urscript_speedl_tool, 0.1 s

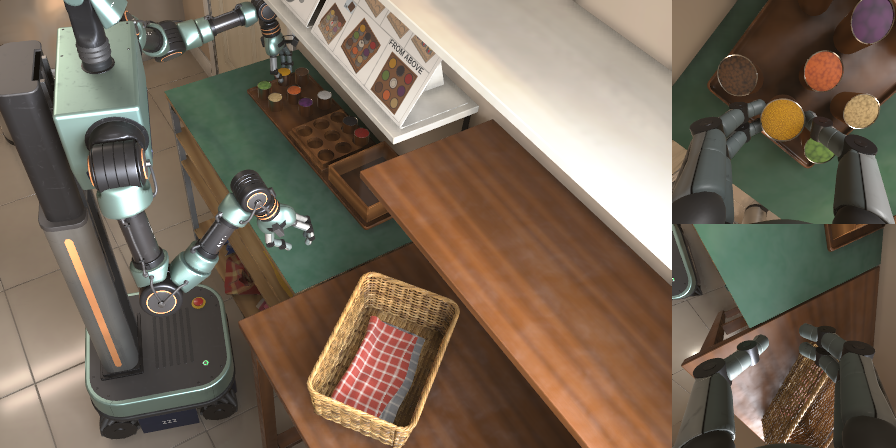R -58 1311 1074, 40 90 16, 88 -43 20, 33, tips 0 -26 145, 12 25 147, -12 25 146. L -132 1413 1856, 21 97 -7, -31 0 -95, 38, tips 0 28 145, 12 -28 147, -12 -28 146. Base. Camera 1484, 2 76 65, 100 -3 0

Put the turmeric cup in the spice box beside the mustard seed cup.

speedl(in_tool([0.000, 0.000, 0.000, 0.00, 0.00, 0.00]), a=5) # right
rq_move(187) # right
set_thumb([0.000, 0.000, 0.000]) # right
set_index([0.000, 0.000, 0.000]) # right
set_middle([0.000, 0.000, 0.000]) # right
speedl(in_tool([0.066, 0.018, -0.065, 0.00, 0.00, 0.00]), a=5) # left
rq_move(207) # left
set_thumb([0.000, 0.000, 0.000]) # left
set_index([0.000, 0.000, 0.000]) # left
set_middle([0.000, 0.000, 0.000]) # left
set_base([0.000, 0.000, 0.00])
